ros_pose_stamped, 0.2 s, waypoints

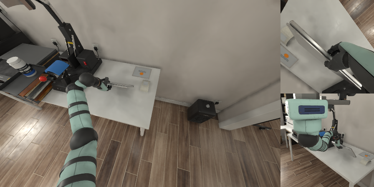R 556 476 214, 85 36 -39, -34 -19 -92, 21, tips 16 53 121, 24 90 125, 5 88 125, -14 85 121, -36 83 110. Base. Head 29 57. Camera 260 33 779, 47 26 -84, 48 -88 0
pose: {position: {x: 0.5558, y: 0.4761, z: 0.2143}, orientation: {x: -0.702, y: 0.448, z: -0.316, w: 0.454}}
gripper: {position: 0.0209}
thumb: {thumb_x: 0.0164, thumb_y: 0.0532, thumb_z: 0.1208}
index: {index_x: 0.0244, index_y: 0.0898, index_z: 0.1251}
middle: {middle_x: 0.0050, middle_y: 0.0884, middle_z: 0.1254}
ring: {ring_x: -0.0142, ring_y: 0.0847, ring_z: 0.1214}
little: {little_x: -0.0356, little_y: 0.0830, little_z: 0.1099}
base: {forward: 0.0000, left: 0.0000, turn_left: 0.000}
head: {pan: 0.502, tilt: 1.001}

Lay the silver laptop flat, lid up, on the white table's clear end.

pose: {position: {x: 0.5567, y: 0.4768, z: 0.2119}, orientation: {x: -0.696, y: 0.444, z: -0.321, w: 0.464}}
gripper: {position: 0.0056}
thumb: {thumb_x: 0.0233, thumb_y: 0.0851, thumb_z: 0.0968}
index: {index_x: 0.0214, index_y: 0.0608, index_z: 0.1221}
middle: {middle_x: 0.0050, middle_y: 0.0723, middle_z: 0.1239}
ring: {ring_x: -0.0141, ring_y: 0.0792, ring_z: 0.1212}
little: {little_x: -0.0359, little_y: 0.0834, little_z: 0.1098}
base: {forward: 0.0000, left: 0.0001, turn_left: 0.000}
